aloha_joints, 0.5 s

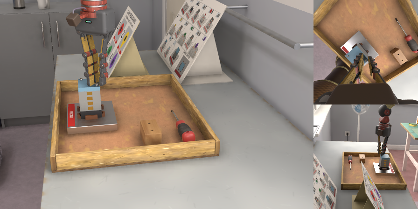R joints -19 20 40 93 0 27 -42, 517 171 137, -1 0 -100, 87 -49 -1, 16. Torso joints 352. Base. Camera 616 -842 494, 5 92 -40, 100 -5 0
[-0.335, 0.348, 0.702, 1.629, 0.007, 0.465, -0.726, 0.12, 0.352, 0.000, 0.000, 0.000]

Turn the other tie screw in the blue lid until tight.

[-0.340, 0.331, 0.713, 1.646, 0.004, 0.449, -1.922, 0.12, 0.352, 0.000, 0.000, 0.000]
